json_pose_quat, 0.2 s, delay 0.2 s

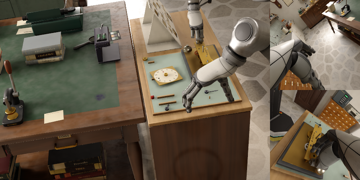R 471 -649 99, 0 0 -100, 14 99 0, 17, tips 16 33 134, 26 65 136, 6 67 135, -11 44 68. L 633 235 435, 0 0 -100, -100 0 0, 104, tips 9 10 133, 25 -112 135, 6 -113 135, -11 -113 131. Base. Camera 837 1111 1172, 0 -80 -60, -99 10 -13
{"right": {"position": [0.471, -0.649, 0.099], "rotation": [0.002, -0.070, -0.998, -0.001], "gripper": 0.017, "thumb": [0.016, 0.033, 0.134], "index": [0.026, 0.065, 0.136], "middle": [0.006, 0.067, 0.135], "ring": [-0.011, 0.044, 0.068]}, "left": {"position": [0.633, 0.235, 0.435], "rotation": [0.000, 0.707, -0.708, -0.001], "gripper": 0.104, "thumb": [0.009, 0.010, 0.133], "index": [0.025, -0.112, 0.135], "middle": [0.006, -0.113, 0.135], "ring": [-0.011, -0.113, 0.131]}, "base": [0.000, 0.000, 0.000]}

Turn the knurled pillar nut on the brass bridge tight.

{"right": {"position": [0.472, -0.650, 0.098], "rotation": [-0.001, -0.143, -0.990, 0.001], "gripper": 0.002, "thumb": [0.017, 0.044, 0.131], "index": [0.025, 0.060, 0.135], "middle": [0.006, 0.062, 0.133], "ring": [-0.011, 0.045, 0.062]}, "left": {"position": [0.633, 0.236, 0.435], "rotation": [0.001, 0.707, -0.707, -0.001]}}
